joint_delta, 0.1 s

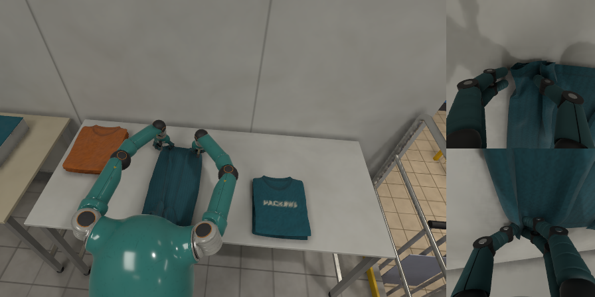R joints 109 39 -75 54 82 -66 -53, 738 -97 22, 34 13 -93, -7 99 11, 1, tips 0 -10 146, 12 9 147, -12 6 147. L joints 119 27 -98 30 -77 71 -61, 742 114 21, 23 4 -97, 1 -100 -4, 41, tips 0 30 145, 12 -29 147, -12 -29 146. Torso joints 376. Base. Camera -393 -305 1332, 67 4 -74, 10 -99 4

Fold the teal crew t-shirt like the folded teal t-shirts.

R499497499494500501497499t500531480i500475488m500475486 L494493500488500497494501t500500500i500500500m500500500 B500500500
